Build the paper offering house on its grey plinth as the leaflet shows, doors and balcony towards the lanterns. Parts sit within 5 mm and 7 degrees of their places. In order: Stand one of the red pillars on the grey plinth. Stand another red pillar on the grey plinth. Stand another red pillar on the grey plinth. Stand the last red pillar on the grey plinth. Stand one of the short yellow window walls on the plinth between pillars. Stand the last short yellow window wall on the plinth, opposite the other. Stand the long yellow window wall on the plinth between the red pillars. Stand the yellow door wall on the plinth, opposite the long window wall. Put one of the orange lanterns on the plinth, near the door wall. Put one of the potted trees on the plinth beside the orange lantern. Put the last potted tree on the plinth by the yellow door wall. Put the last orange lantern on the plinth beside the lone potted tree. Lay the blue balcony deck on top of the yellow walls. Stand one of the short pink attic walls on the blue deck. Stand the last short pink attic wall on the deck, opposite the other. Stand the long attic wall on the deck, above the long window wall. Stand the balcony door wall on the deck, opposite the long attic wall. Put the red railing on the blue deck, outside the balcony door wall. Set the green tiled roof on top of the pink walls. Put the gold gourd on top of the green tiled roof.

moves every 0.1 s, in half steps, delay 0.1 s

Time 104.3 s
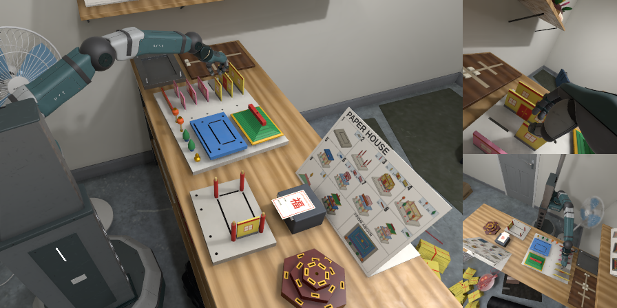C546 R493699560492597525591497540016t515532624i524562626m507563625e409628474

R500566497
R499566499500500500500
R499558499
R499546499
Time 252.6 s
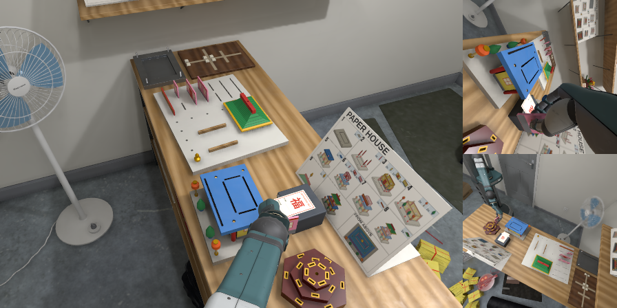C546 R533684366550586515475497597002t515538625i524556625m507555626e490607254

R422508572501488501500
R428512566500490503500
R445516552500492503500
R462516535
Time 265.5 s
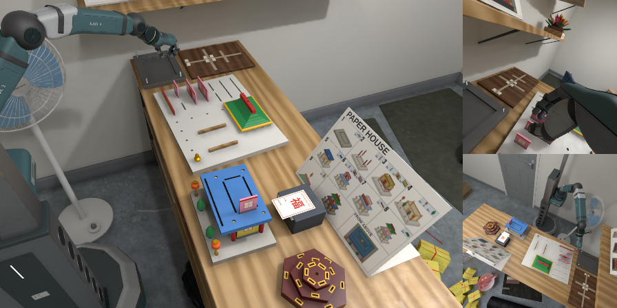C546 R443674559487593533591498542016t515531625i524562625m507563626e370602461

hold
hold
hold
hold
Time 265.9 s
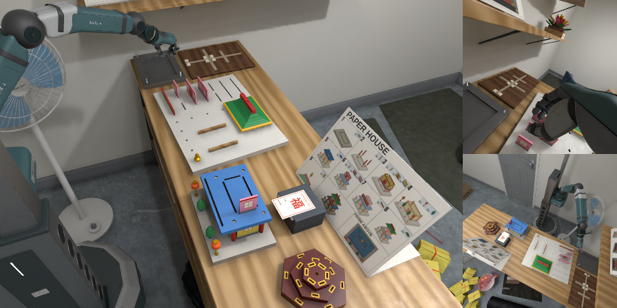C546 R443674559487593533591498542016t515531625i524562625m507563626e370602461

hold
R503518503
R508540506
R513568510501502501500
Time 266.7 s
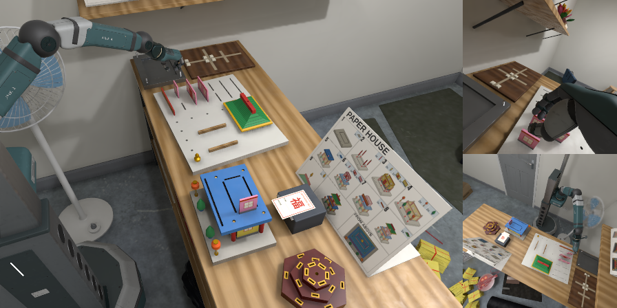C546 R446698562487593535591498540016t515531625i524562625m507563626e376614468

R506552503
R501526499
hold
hold
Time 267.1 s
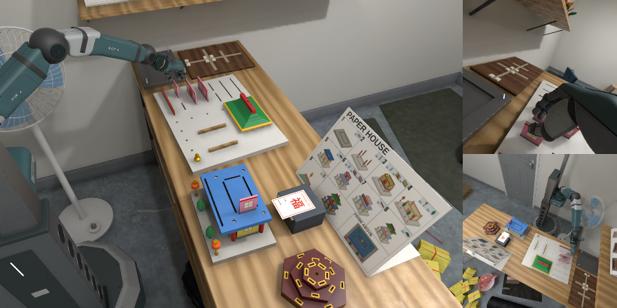C546 R447705562487593535592498540016t515531625i524562625m507563626e377618469

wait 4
R499498501
hold
hold
hold
R499516499
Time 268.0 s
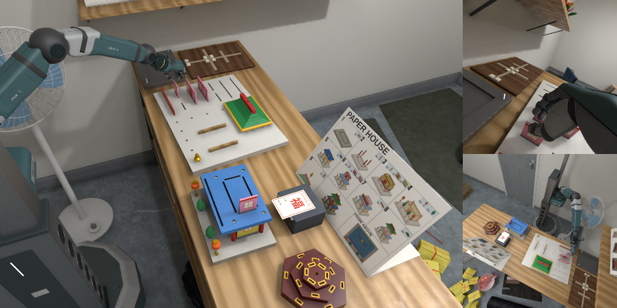C546 R447704563487593535591498540016t515531625i524562625m507563626e377618469

R499532499
R497546497
R497550497
R499544499
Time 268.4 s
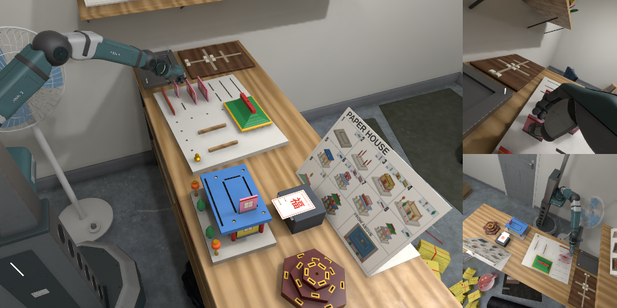C546 R446713562487593535591498540016t515531625i524562625m507563626e379622471

R500532500
R500516500
hold
hold
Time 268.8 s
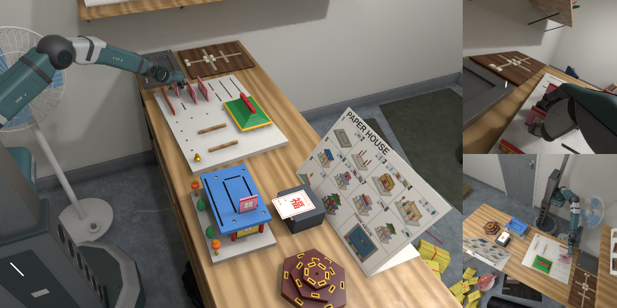C546 R446717562487593535591498540016t515531625i524562625m507563626e379625472

Rt500506500i500495500m499494499
hold
Rt500506500i500495500m500494500
Rt500506500i500495500m500495500
Rt500505500i500495500m500495500
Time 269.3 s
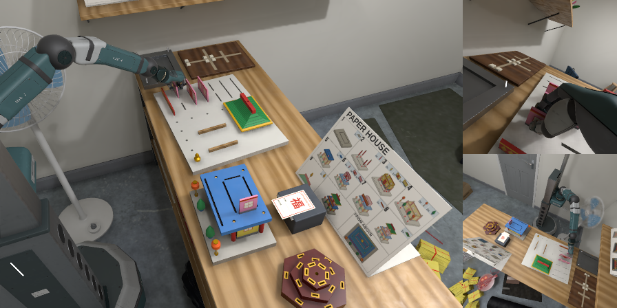C546 R446717562487593535591498540005t515537625i524557625m506557626e379624472

Ri500494500m500499500
Rt500504499i500499499m500498499
Ri499499499
hold
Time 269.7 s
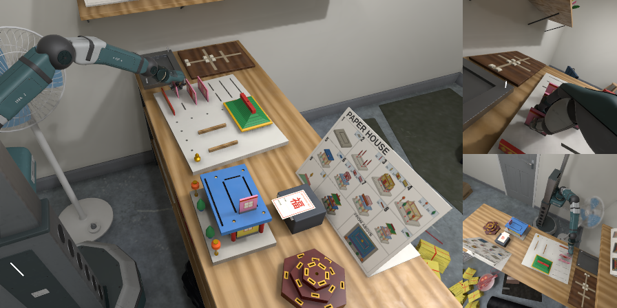C546 R447717562487593535591498540002t515538625i524555626m506555626e379624472

hold
R501498501
R503494503
R503482500
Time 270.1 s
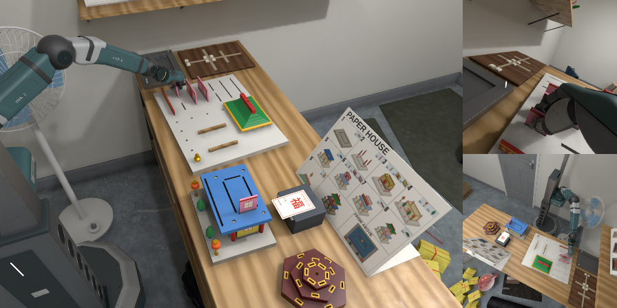C546 R447717562487593535591498540002t515538625i524555626m507556626e379625472

R501468499
R500454494494494497500
R499448487489488494500
R499456482484482490500
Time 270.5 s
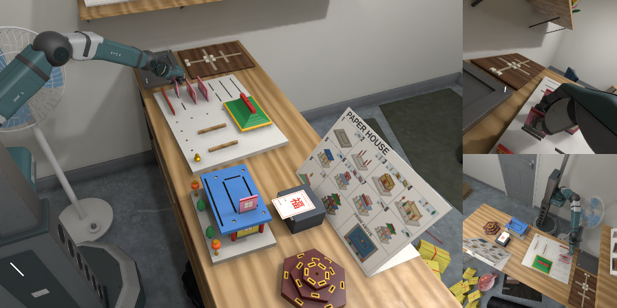C546 R447708561488594531590497544002t515538625i524555626m507556626e378619470

R497468480482478490500
R499488484483482491500
R500506489489488494500
R500508494494494497500
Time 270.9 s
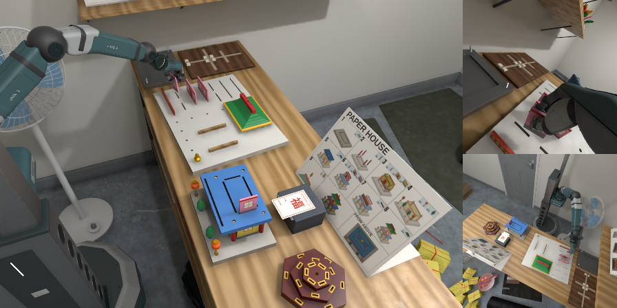C546 R447705557491598519583497556002t515538625i524555626m507556626e377617468

hold
R500500500
hold
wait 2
R500508500497500503500
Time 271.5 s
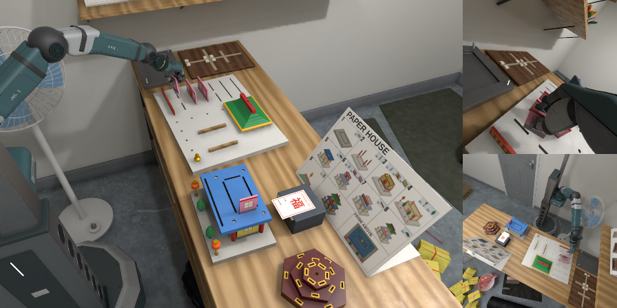C546 R447706557491598518582498556002t515538625i524555626m507556626e378617468

R501516501496500504500
R501526501496500504500
R501530501
R500528500
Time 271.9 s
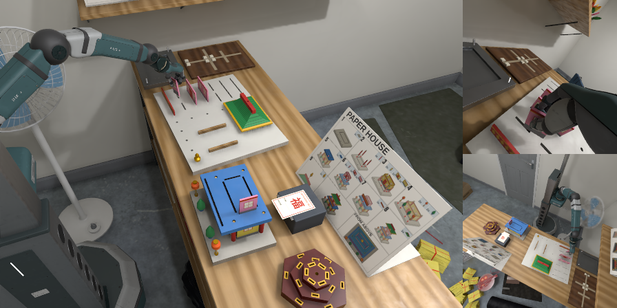C546 R447710557488598515583501556002t515538625i524555626m507556626e379621470

R500520500500500500500
R500510500496496499500
R501502501493490496500
R500502503490482493500
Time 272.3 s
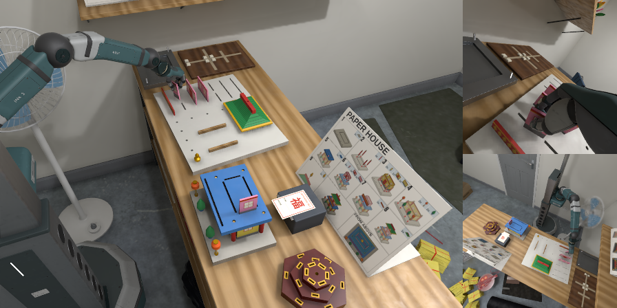C546 R447713557489599513581502558002t515538625i524555626m507555626e379623471

R500502503489478489500
R500502503487476487500
R500500503487474487500
R499502504487474487500
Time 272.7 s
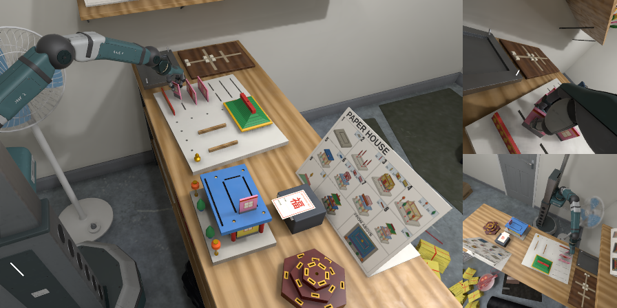C546 R447714557495600503571501571002t515538625i524555626m507555626e379624472

R499502504489476486500
R500502503490476487500
R500500503489476486500
R500502503490474484500
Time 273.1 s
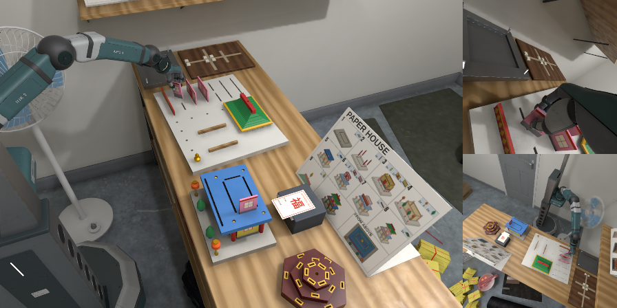C546 R448714557505600495557501582002t515538625i524555626m507555626e379626472

R500502503492476483500
R499502501493476484500
R497500503493476484500
R499502501492476483500t501503498
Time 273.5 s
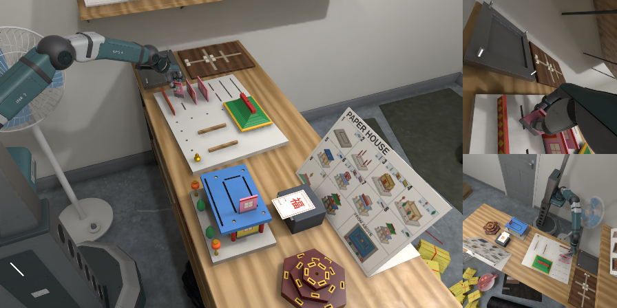C546 R448714558519598490540501591002t515538625i524555626m507555626e378625473

R500502503493476482500
R500504503496478482500
R499504501496478482500
R497504500496478479500
